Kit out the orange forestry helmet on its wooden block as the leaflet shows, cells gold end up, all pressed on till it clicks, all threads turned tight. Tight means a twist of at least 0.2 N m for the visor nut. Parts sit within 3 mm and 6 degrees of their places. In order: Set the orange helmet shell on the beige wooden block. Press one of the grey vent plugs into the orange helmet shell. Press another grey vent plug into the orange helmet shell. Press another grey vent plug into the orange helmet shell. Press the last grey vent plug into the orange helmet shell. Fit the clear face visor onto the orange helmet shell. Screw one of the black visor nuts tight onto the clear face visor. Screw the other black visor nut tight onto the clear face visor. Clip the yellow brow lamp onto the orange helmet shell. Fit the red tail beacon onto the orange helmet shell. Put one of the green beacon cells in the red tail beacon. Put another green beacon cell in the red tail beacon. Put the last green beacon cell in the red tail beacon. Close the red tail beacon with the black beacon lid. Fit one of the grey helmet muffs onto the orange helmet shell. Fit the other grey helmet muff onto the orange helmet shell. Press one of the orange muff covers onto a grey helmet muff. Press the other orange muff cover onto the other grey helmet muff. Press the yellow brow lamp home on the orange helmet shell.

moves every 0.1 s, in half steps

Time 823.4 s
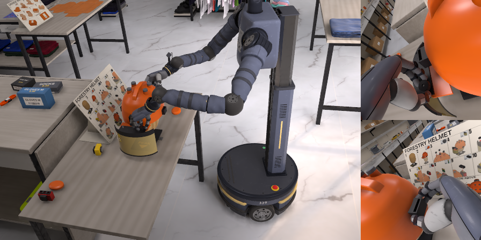C536 R439738654476542413403500526029t514524624i522569625m504569625r490543556l478542551e524738750 L432745579495600506599505491021t518471624i525432626m505436624r490459557l478459552e536707555

hold
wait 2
Lm501500499
hold
L500500500500494500500
L500500500500488500500
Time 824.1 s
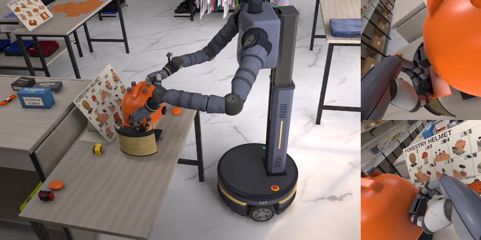C536 R439738654476542413403500526029t514524624i522569625m504569625r490543556l478542551e524738750 L432745580496600506600505492025t517472624i525430626m505434624r490459557l478459552e536707555

Rt504544480 L500498503500472500500m500501500
L500498503500450500500
L502500504498438499500
L502500504498436499500t498501501i499502500m500499501r500500502l501501502
L500498503497436500500t498499500i498503500m501499501r500501508l501502507
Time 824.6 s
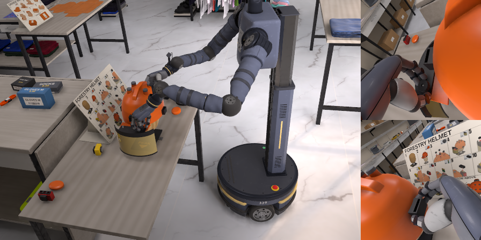C536 R439738654476542413403500526029t514524624i522569625m504569625r490543556l478542551e524738750 L433745580494600504595504531025t517473624i525431626m506434624r490459557l478459552e533710558

L499500504497436500500t498501500i499502500m501499501r500501508l501502507
L499500504500446500500t499495500i500503500m501504501
L499500502500466500500t500496500i500501499
L500500500498482499500i500501500m499500500
L502500501t501495498i499504499m499504498
